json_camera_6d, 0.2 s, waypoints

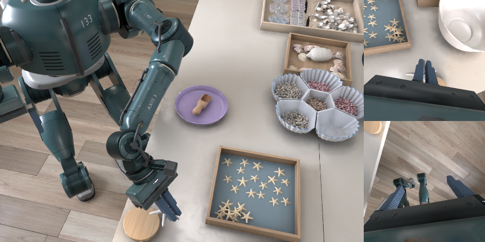R -372 38 720, 0 64 77, -84 41 -34, 110. L -19 218 775, 49 80 35, -60 60 -52, 7. Camera 797, 0 -64 -77
{"right": {"position": [-0.372, 0.038, 0.720], "rotation": [0.536, 0.649, -0.541, -0.844, 0.410, -0.344], "gripper": 0.110}, "left": {"position": [-0.019, 0.218, 0.775], "rotation": [0.624, -0.045, -0.780, -0.605, 0.605, -0.519], "gripper": 0.007}}

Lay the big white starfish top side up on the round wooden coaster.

{"right": {"position": [-0.372, 0.038, 0.720], "rotation": [0.535, 0.649, -0.541, -0.845, 0.410, -0.344], "gripper": 0.110}, "left": {"position": [-0.061, 0.228, 0.774], "rotation": [0.622, -0.043, -0.782, -0.609, 0.601, -0.518], "gripper": 0.008}}
